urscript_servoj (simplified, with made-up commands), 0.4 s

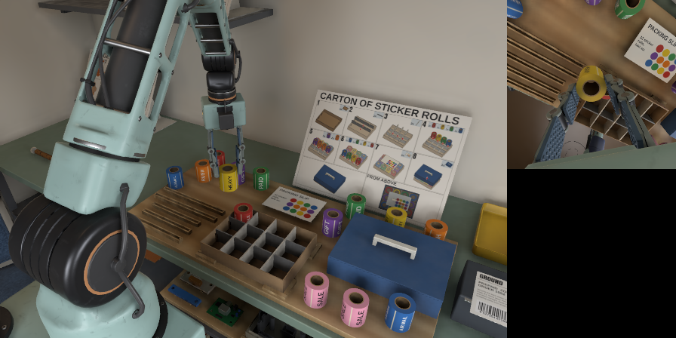R joints -4 34 22 100 -16 49 -14, 504 178 173, 1 1 -100, 73 -69 0, 46. Torso joints 381. Base. Camera -111 -341 664, 69 49 -53, 57 -82 -3
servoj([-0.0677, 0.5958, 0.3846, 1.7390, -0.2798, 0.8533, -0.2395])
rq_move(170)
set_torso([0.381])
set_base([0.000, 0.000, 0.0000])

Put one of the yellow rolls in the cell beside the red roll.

servoj([0.1168, 0.5224, 0.3730, 1.8862, -0.2615, 0.7786, -0.4163])
rq_move(191)
